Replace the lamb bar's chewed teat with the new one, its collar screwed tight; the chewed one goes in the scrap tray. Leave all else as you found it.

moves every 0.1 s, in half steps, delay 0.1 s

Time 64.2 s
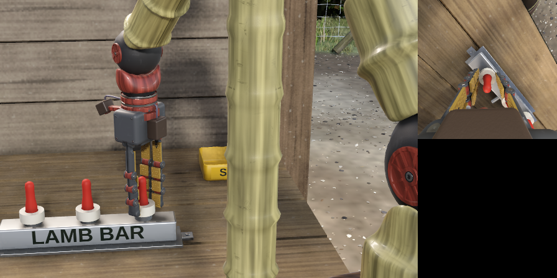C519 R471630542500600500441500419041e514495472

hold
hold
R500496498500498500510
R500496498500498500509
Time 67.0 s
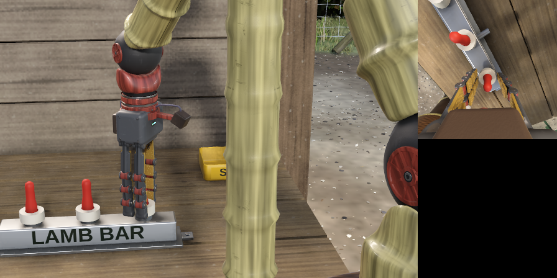C519 R471630542500600500525500597051e514495472

R502496498500386500500
R502496498500392500484
R502496498500416500500
R502496498500444502500
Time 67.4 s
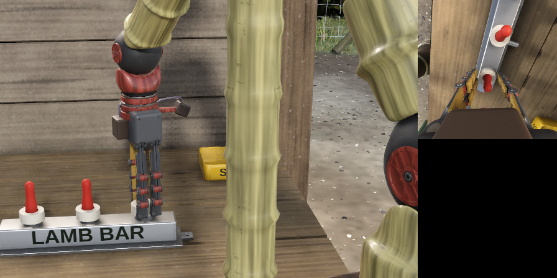C519 R471630542500600500458500591051e514495472

R502494498500472502500
hold
hold
R502496498500504500500
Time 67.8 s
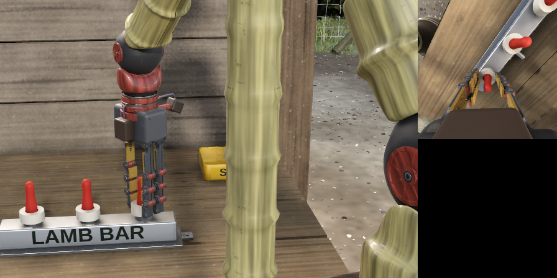C519 R471630542500600500429500570042e514495472

R502496498500520500500
R502496498500542500500
R502496498500574500500
R502496498500600500500
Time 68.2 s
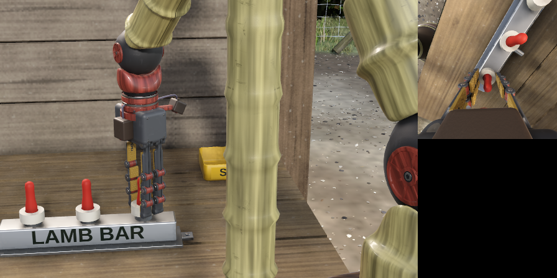C519 R471630542500600500439500579041e514495472

R502496498500614500500
R502496498500616500500
R502496498500616500500
R502496498500618500500
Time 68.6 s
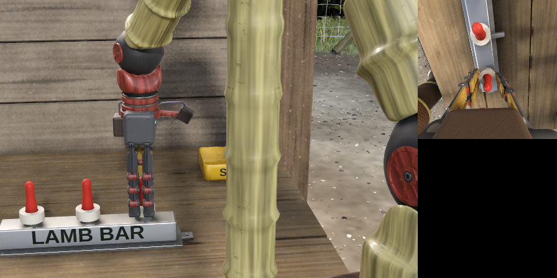C519 R471630542500600500509500600041e514495472

R500496498500618500500
R500496496500618500500
R500496496500618500500
R500496496500618500500
